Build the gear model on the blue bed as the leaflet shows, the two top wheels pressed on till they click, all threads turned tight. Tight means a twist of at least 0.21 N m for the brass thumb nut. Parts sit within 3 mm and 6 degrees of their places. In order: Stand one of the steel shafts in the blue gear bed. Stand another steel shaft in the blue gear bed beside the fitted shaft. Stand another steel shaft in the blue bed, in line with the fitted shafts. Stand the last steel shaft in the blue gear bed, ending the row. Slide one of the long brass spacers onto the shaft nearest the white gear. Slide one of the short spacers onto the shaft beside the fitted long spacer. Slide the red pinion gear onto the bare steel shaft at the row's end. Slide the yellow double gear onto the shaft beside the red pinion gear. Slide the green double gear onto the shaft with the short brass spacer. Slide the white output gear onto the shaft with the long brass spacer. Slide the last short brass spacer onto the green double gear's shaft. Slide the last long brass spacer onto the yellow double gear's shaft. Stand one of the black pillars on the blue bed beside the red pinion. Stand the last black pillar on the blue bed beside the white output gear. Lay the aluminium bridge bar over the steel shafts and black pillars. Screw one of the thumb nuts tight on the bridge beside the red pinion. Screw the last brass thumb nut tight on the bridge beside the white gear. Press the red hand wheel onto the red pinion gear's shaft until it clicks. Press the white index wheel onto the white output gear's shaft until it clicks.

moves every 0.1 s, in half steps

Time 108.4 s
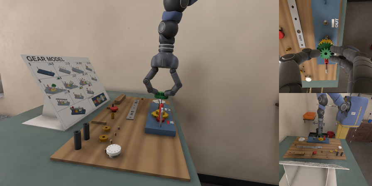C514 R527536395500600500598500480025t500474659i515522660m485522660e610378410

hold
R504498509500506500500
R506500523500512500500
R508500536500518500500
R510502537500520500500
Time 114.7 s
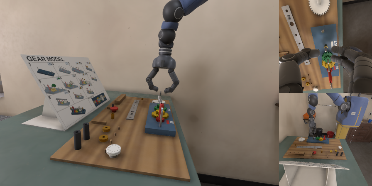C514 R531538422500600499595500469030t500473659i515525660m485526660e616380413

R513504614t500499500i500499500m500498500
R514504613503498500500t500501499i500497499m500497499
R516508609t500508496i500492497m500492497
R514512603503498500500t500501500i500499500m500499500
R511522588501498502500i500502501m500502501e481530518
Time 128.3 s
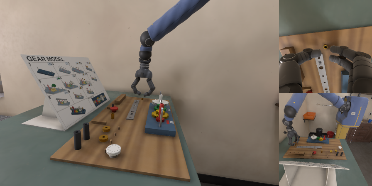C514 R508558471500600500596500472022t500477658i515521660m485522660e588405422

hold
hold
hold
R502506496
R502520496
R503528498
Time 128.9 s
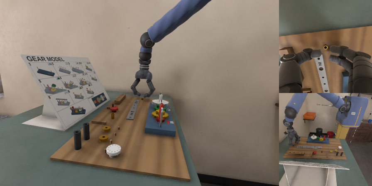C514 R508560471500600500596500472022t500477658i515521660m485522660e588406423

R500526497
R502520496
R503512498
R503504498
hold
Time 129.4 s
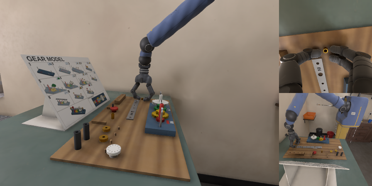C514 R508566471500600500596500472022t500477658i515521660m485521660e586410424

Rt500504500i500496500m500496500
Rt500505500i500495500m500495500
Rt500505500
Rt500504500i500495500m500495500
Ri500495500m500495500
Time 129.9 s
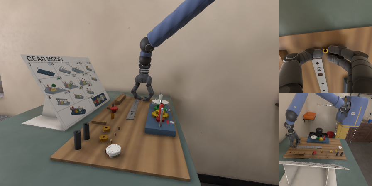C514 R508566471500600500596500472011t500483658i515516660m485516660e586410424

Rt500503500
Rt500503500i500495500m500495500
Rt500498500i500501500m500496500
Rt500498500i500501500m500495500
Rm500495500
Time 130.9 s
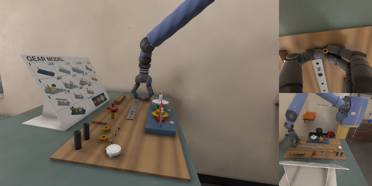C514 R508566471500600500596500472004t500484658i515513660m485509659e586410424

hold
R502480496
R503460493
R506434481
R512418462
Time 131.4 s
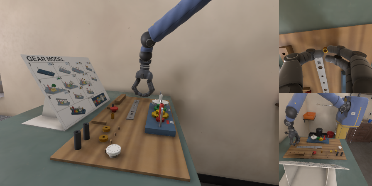C514 R509557469499600500596501472004t500485658i515513660m485509658e589405422

R518418436500498500500
R525430411499496498500
R529448396499496498500
R531464389499496498500
R532472386499496498500
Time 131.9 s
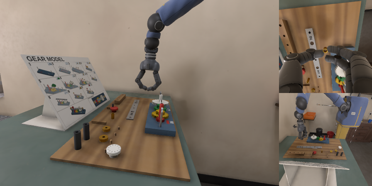C514 R516542444499600501597501475004t500485658i515513660m485509658e602389417

R531474385499496498500e523468484
R531474385499496498500e520468483
R531474385499496498500e521472485
R531476385497496500500e521480488
R530480390497496500500e515482490
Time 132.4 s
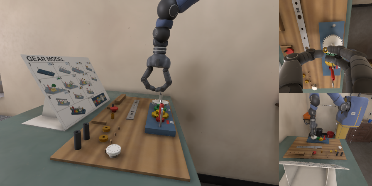C514 R524536414499600501598501478004t500485658i515513660m485509658e610379411

R526488405
R520496422497498500500
R513508446
R508516470499498498500
R505514487
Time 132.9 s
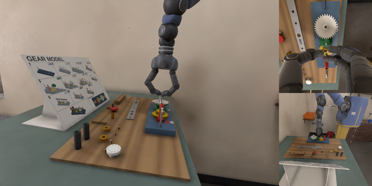C514 R527538399500600501598500480004t500485658i515513660m485509658e610378411

R503508493
R503504498
R502502499
R502502499
hold
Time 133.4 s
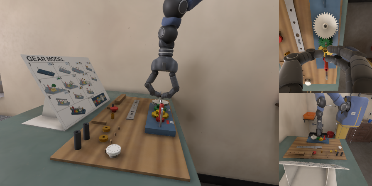C514 R528540399500600500598500480004t500485658i515513660m485509658e609379412

hold
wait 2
R503500500
R502502503
R503504505
R503504505
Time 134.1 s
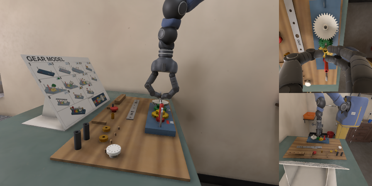C514 R528541399500600500598500480004t500485658i515513660m485509658e609380412

R505504504
R505504504
R502504503
R501506502
R502506499
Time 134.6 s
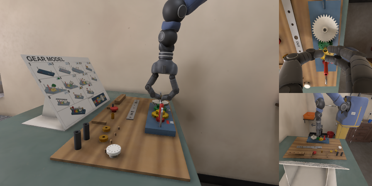C514 R528543401500600500598500480004t500485658i515513660m485509658e609382413

R500506497
R500506497
R502506499
R503502498
hold
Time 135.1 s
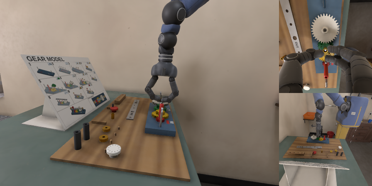C514 R528545401500600500598500480004t500485658i515513660m485509658e608383414

hold
hold
R500508497
R502518499
R502520499
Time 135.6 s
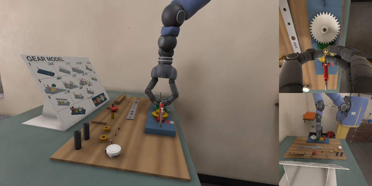C514 R528548401500600500598500480004t500485658i515513660m485509658e607385415

R502512499
R500504497t500501500i500499500
Rt500499500i500501500m500501500
Rt500498500i500502500m500503500
Rt500496500i500504500m500504500
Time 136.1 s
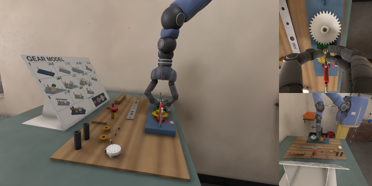C514 R528549401500600500598500480007t500483658i515515660m485511658e606386416

Rt500495500i500505500m500505500
Rt500494500i500506500m500509501
Rt500496500m500508501
Rm500507501
hold
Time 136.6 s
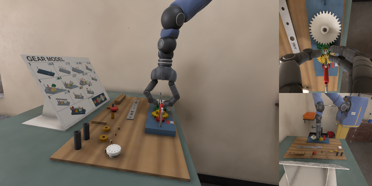C514 R528549401500600500598500480021t500477658i515521660m485520660e606386416

hold
hold
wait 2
R503478498e504488492
R499458498
R481438494
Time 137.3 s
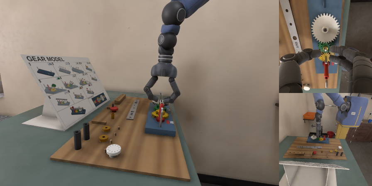C514 R528544401500600500598500480022t500477658i515521660m485521660e608383414

R459432487
R432460484e462506498
R416494482e432532512
R407520480e423556523
R412524479e434576535
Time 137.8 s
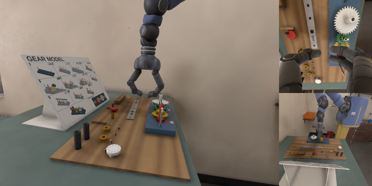C514 R507540397501600500598499480022t500477658i515521660m485522660e595385413

R420526481e434570525
R421524483
R419526479
R416526479
R420528481
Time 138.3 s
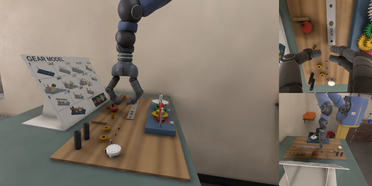C514 R485548392501600500598499480022t500477658i515521660m485522660e573394411

R430528484
R450524489
R470518492
R488512494
R500508497
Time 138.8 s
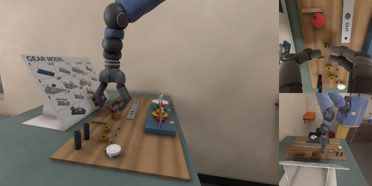C514 R475554390501600500598499480022t500477658i515521660m485522660e560398407

R502504499500500503500
R502502499
hold
hold
R502498499
R502508499
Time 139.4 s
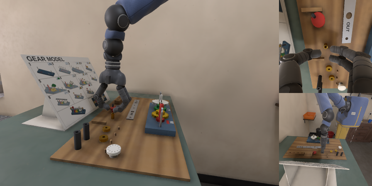C514 R475555390500600500598500480022t500477658i515521660m485522660e560399407

R502520499
R502528499
R502528499
R502522499
R503514498
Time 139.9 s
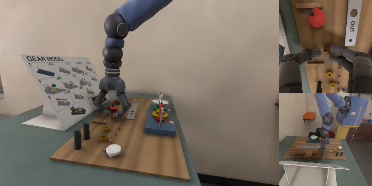C514 R475562390500600500598500480022t500477658i515521660m485522660e557402408

hold
hold
Rt500506500i500496500m500496500
Rt500507500i500495500
Ri500495500m500496500
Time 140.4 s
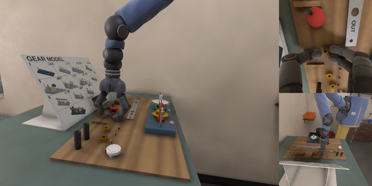C514 R475563390500600500598500480016t500481658i515519660m485519660e557403408

Rt500504500i500495500m500495500
Ri500495500
Rt500502500i500495500m500496500
Rt500498500i500500499m500495500
Ri500501500
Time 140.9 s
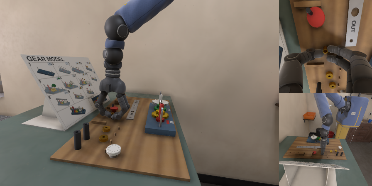C514 R475563390500600500598500480007t500484659i515514661m485513660e557403408

Rm500495501
Rm500495500
Rt500501500i500499500m500501500
Rt500504499i500497499m500500499
Rt500504500i500496500m500498500
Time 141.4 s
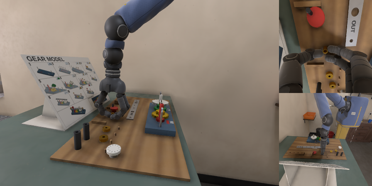C514 R475563390500600500598500480006t500483659i515514660m485510660e557403408

Rt500501500i500499500m500500501
Rt500501499i500498499m500499500
Rt500502498i500497498m500499499
hold
Rt500503499m500498499
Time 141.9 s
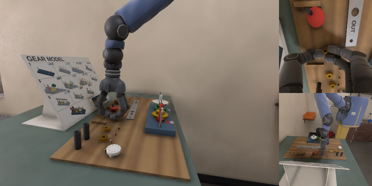C514 R475563390500600500598500480004t500485658i515513660m485508660e557403408

R508484497
R518468497t500503499
R542454497i500496499
R568448496
R585448496
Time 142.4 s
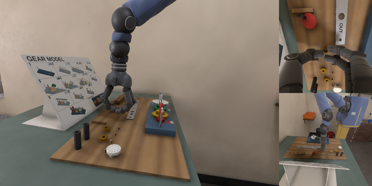C514 R483555390499600500598501480003t500485659i515513661m485507659e567398411

R591450494e594498539
R589454493e595510540
R583458495
R580460495e572492515
R579460493500498497500e559454490
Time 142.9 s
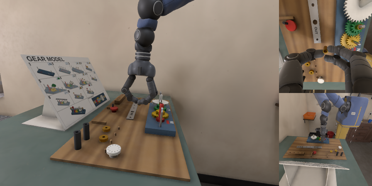C514 R505544389499600500598501480003t500485659i515513661m485507659e593397420

R579460493e546420465
R577462494500500497500e547422462
R571466496e555454481
R558478498e549484497
R539492499e531498502
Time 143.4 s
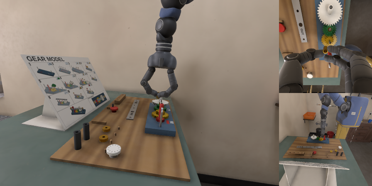C514 R524535388499600500598501480003t500485659i515513661m485507659e608382413

R520500498e510504503
R508504497
R502504496
R502504496
hold
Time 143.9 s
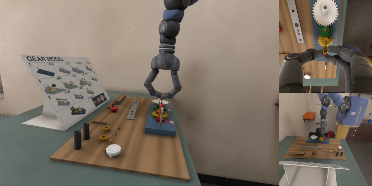C514 R526537388500600500598500480003t500485659i515513661m485507659e609382414

R502498499
R502498499
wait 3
R502498499
R502502503
R503506505
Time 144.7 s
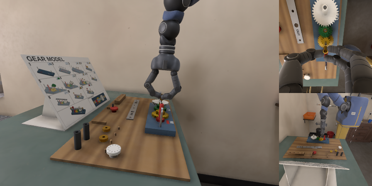C514 R527538388500600500598500480003t500485659i515513661m485507659e609383414

R505506507
R503504505
R502506503
R503508500
R502508499
